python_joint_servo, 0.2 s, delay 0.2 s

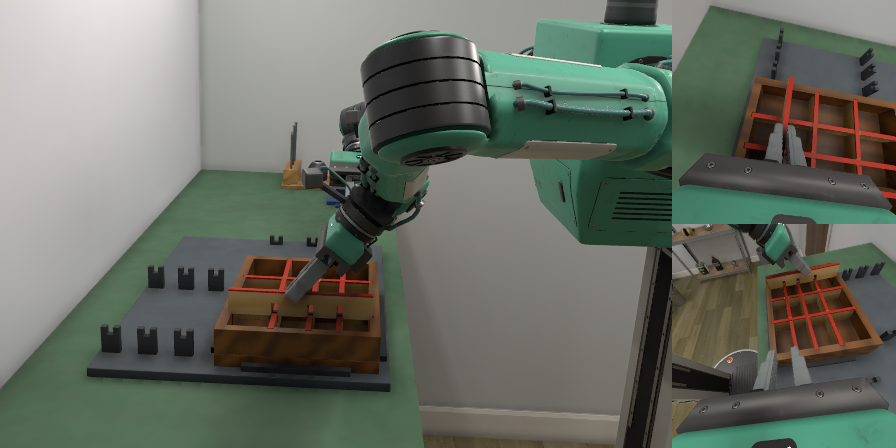R joints 49 62 -61 130 -85 51 -33, 426 -115 144, 3 77 -64, 100 -4 0, 21. L joints 100 38 -121 132 -142 73 107, 519 138 105, 62 -2 -79, -3 -100 0, 6. Torso joints 657. Base. Camera 476 1137 510, -1 -96 -29, -100 0 4
right.servo_j([0.850, 1.074, -1.058, 2.275, -1.484, 0.891, -0.572])
right.gripper.move(0.021)
left.servo_j([1.744, 0.656, -2.118, 2.302, -2.475, 1.273, 1.876])
left.gripper.move(0.006)
torso.move(0.657)
base.move(0.000, 0.000, 0.000)

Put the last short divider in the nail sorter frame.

left.servo_j([1.724, 0.655, -2.125, 2.295, -2.499, 1.273, 1.882])
left.gripper.move(0.000)
